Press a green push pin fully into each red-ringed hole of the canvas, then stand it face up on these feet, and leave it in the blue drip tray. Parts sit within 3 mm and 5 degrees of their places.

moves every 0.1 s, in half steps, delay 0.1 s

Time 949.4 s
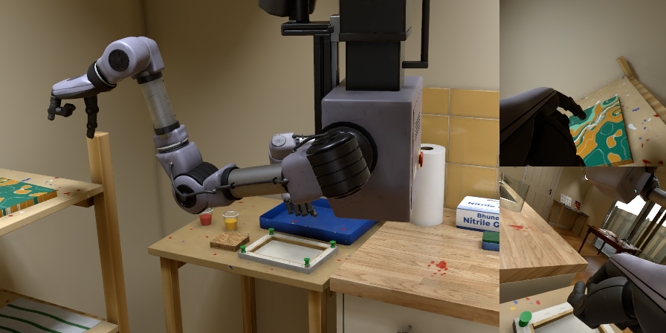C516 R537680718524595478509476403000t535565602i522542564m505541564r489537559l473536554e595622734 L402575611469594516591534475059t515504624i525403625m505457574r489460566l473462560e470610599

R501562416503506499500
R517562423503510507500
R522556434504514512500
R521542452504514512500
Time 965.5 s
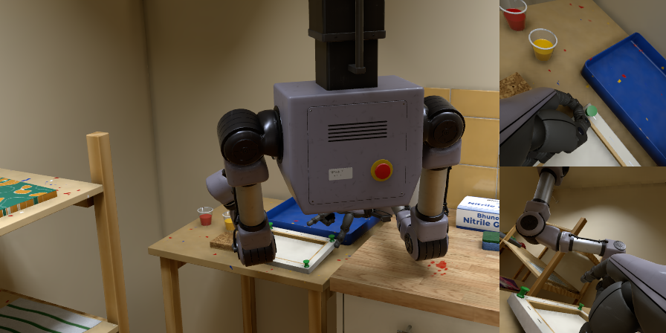C516 R548684714432569477432428486073t516486622i526604625m505544574r489540566l473537559e607669652 L509688737582556488529440425000t533422594i527388620m505460564r489462559l473464554e499666647

R488410478488494516500 L481418469507504493500
R481408467488492516500t496506501 L476416459506504494500i499507503
R472412454490490515500 L469418448507502497500
R466420446495490511500t496504500 L466426441507502497500i499508503
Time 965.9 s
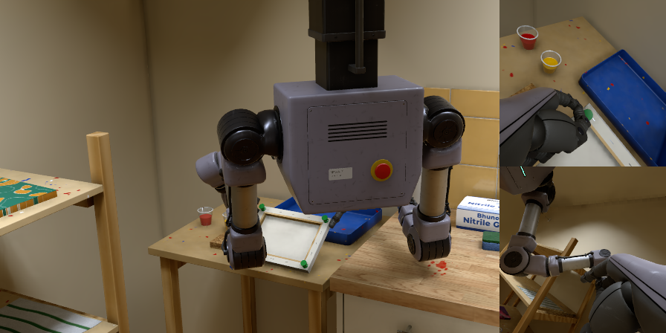C516 R544662706426559467441420490069t516489623i526604625m505544574r489540566l473537559e608670651 L503668728584554491528445421000t533422594i527387621m505460564r489462559l473464554e490667643

R461426438501490506500 L462434436507500497500i499509503
R460426442506494501500 L468432442507498497500
R467420458511500497500 L480424460508498495500i499508502
R485424493516504489500 L499430494509500494500
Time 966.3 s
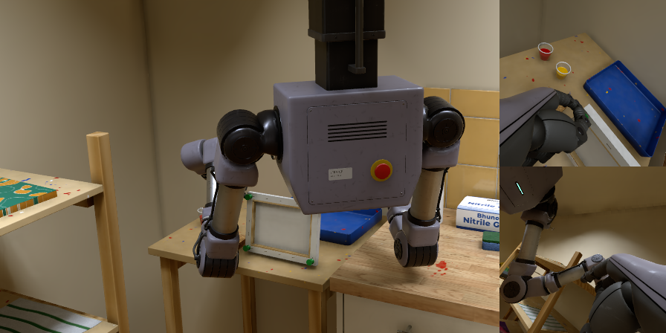C516 R537646695427560467441420485069t516490623i526604625m505544574r489540566l473537559e596671645 L496652717584554497529449419000t533422594i527388621m505460564r489462559l473464554e471667635

R510448541521510482500 L524452545514506490500i499509503
R532474577523514479500 L545476582516510486500i499510503
R542490588528514477500 L554492595514510485500
R539500585530512479500t495503501 L551502593512508489500
